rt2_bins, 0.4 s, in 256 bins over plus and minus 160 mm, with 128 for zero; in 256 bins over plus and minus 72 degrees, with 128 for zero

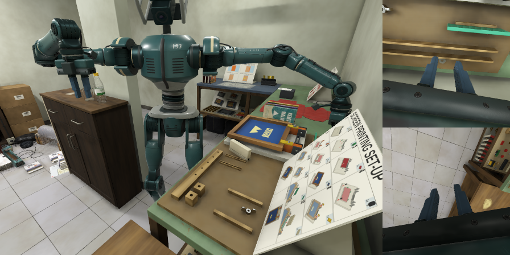R 367 -254 293, 1 0 -100, -1 100 0, 29. L 229 756 83, 6 6 -100, -79 61 -1, 31. Base. Camera 967 202 450, -90 -9 -42, -9 100 -1

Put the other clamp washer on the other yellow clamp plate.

0 128 128 128 128 128 128 187 146 144 111 129 127 140 184 128 128 128
